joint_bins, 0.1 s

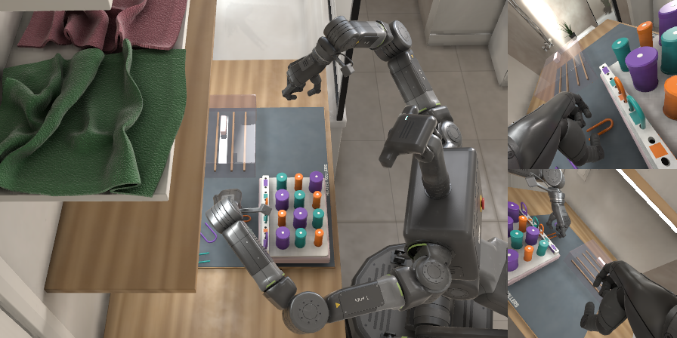R joints 144 48 -75 94 -76 93 -156, 515 -188 1063, 0 0 -100, 86 51 0, 17, tips 17 24 106, 17 70 108, 6 43 75, -10 40 66, -21 39 60. L joints 117 35 -76 72 113 -80 -31, 627 124 882, -7 -2 -100, -30 95 0, 18, tips 17 -24 106, 17 -70 108, 7 -44 74, -10 -41 66, -22 -39 60. Torso joints 86. Base. Camera 345 879 2328, 16 -53 -83, -97 -24 -3

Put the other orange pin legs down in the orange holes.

127 126 129 130 125 123 130 45 128 129 128 128 127 128 128 128 128 128 128 128 128 128 128 126 129 128 130 127 130 128 48 128 128 128 128 128 128 128 128 128 128 128 128 128 128 128 128 128 128 128
